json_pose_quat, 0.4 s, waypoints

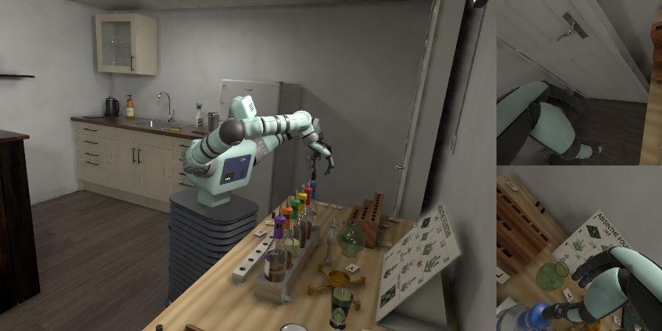R 542 18 1129, -2 1 -100, 97 26 -1, 34, tips 13 15 104, 18 62 106, 3 61 105. L 324 479 1073, 0 0 -100, -37 -93 0, 44, tips 13 -11 105, 18 -68 105, 3 -68 106. Base. Camera 1090 -1103 1448, -61 75 -25, 76 64 6
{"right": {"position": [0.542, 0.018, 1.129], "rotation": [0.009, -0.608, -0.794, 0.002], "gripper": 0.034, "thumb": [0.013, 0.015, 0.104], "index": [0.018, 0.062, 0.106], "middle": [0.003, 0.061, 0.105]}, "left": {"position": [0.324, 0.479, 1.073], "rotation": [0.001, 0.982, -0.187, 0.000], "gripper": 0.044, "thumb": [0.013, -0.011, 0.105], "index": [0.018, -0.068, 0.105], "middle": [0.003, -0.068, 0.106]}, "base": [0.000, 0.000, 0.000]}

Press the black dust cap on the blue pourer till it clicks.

{"right": {"position": [0.542, 0.018, 1.134], "rotation": [0.001, -0.614, -0.790, 0.001], "gripper": 0.028, "thumb": [0.012, 0.021, 0.105]}, "left": {"position": [0.329, 0.480, 1.073], "rotation": [-0.002, 0.982, -0.187, -0.001], "gripper": 0.045, "index": [0.017, -0.067, 0.105]}}
